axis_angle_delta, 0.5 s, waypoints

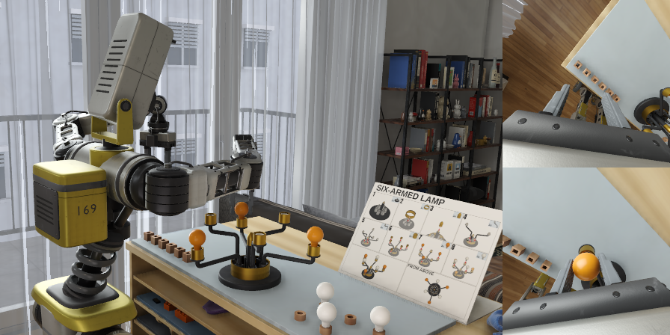R 521 70 162, -1 -3 -100, 74 -67 1, 44. L 391 349 268, 0 1 -100, 43 -90 0, 60. Base. Camera -585 -1176 613, 66 73 -18, 74 -67 3

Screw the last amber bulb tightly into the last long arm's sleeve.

right position: -0.1 0.0 0.0; rotation: 0.05 0.25 -0.97 0.6; gripper: 5.4
left position: 0.0 0.0 0.0; rotation: 0.88 -0.09 -0.47 0.2
base: 0.0 0.0 0.1
